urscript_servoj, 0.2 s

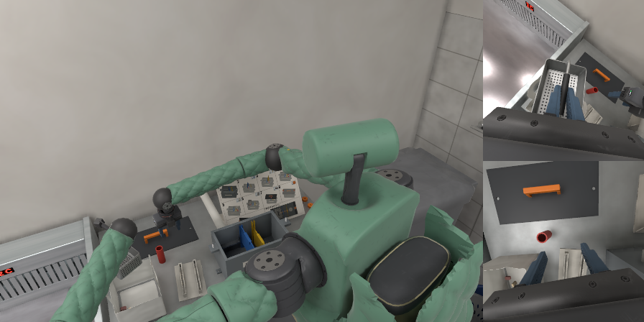R joints 77 6 -91 83 68 -86 -95, 787 216 184, 16 -3 -99, -13 -99 1, 65. L joints 74 83 -79 129 52 -66 -114, 686 468 346, 62 8 -78, 20 -98 5, 12. Torso joints 833. Base. Camera -332 631 1304, 66 -49 -56, -63 -78 -6
servoj([1.3437, 0.1017, -1.5893, 1.4417, 1.1784, -1.4937, -1.6499]) # right
rq_move(104) # right
servoj([1.2864, 1.4474, -1.3718, 2.2457, 0.9027, -1.1500, -1.9889]) # left
rq_move(227) # left
set_torso([0.833])
set_base([0.000, 0.000, 0.0000])

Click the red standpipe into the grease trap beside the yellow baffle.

servoj([1.3268, 0.0107, -1.5919, 1.2737, 1.1684, -1.4490, -1.7367]) # right
servoj([1.2874, 1.4475, -1.3708, 2.2475, 0.9023, -1.1513, -1.9879]) # left
rq_move(255) # left
set_base([0.000, 0.000, -0.0002])
